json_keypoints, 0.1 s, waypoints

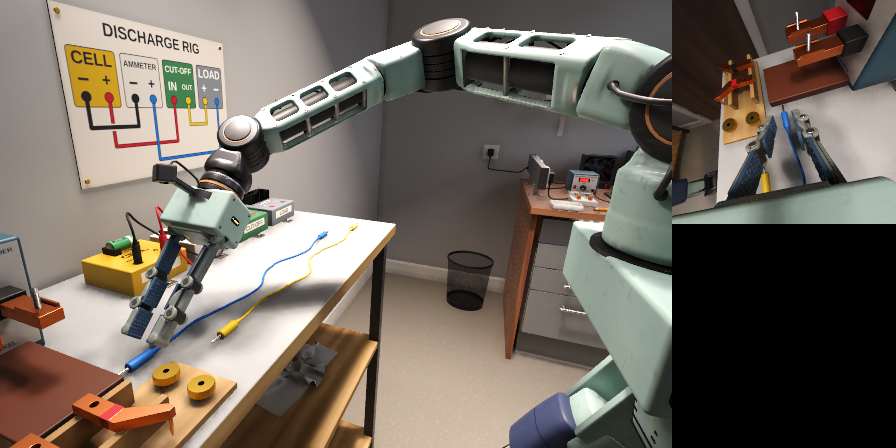R 584 146 44, 6 70 -71, 100 -9 0, 30. Base. Camera 251 452 298, 30 -91 -30, -95 -32 2
{"arm": {"points": [576.8, 61.4, 128.7, 559.4, 148.2, 44.0, 609.3, 143.7, 43.9]}, "base": [0.0, 0.0, 0.000]}

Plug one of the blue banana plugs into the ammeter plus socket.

{"arm": {"points": [576.9, 64.3, 122.0, 562.4, 150.2, 36.6, 606.3, 146.6, 36.9]}, "base": [-0.2, 0.1, 0.000]}
